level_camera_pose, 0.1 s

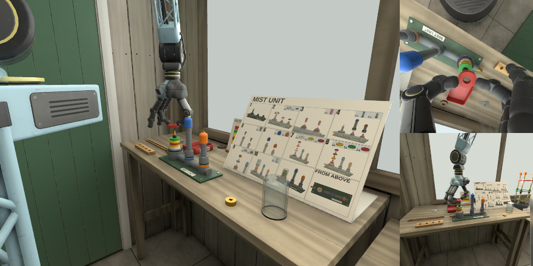R -108 158 847, -2 100 0, -89 -2 47, 33, tips 0 -28 158, 30 95 176, 0 29 160, -30 95 176. Camera 312, 0 23 97, 100 1 0
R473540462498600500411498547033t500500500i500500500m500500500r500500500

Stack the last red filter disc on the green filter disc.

R474542462498600500411498546019t500504498m500492497r500501499
